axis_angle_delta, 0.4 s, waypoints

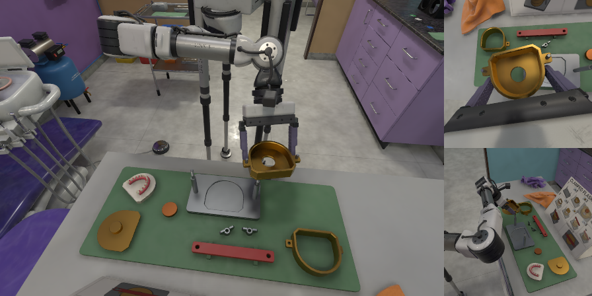R 611 293 169, 48 28 -83, 51 -86 0, 104. Base. Camera 965 336 565, -61 -29 -74, -41 91 -1

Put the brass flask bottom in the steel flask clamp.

position: 4.9 -7.4 -2.4; rotation: -0.01 -0.07 -1.00 10.6; gripper: 9.4
base: 0.0 0.0 0.0
